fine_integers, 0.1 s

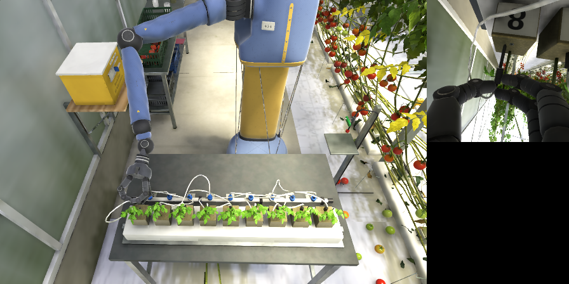R 1001 -651 1010, 92 -10 -37, 6 99 -12, 2, tips 0 -15 159, 15 14 161, -15 4 160. Base. Camera 1513 -217 2056, -64 -8 -77, -7 100 -4
100085,-65133,100987,-242,19573,-1606,197,0,-1508,15856,1517,1448,16094,-1517,430,15994,0,0,0

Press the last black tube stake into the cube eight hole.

100102,-65122,100966,-243,19569,-1609,0,0,-1159,15662,1517,1021,15872,-1517,207,15915,-1,-4,-3
